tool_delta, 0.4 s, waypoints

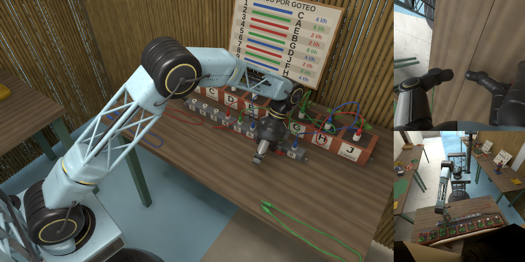R 171 891 699, -32 89 -32, 36 43 83, 22, tips 0 -24 158, 30 125 156, 0 21 160, -30 123 159. Base. Camera 953, -5 72 69, 100 6 0

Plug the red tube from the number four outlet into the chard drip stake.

R508471517502501500501t500499501i500499500m500500500r500504497 B500500500
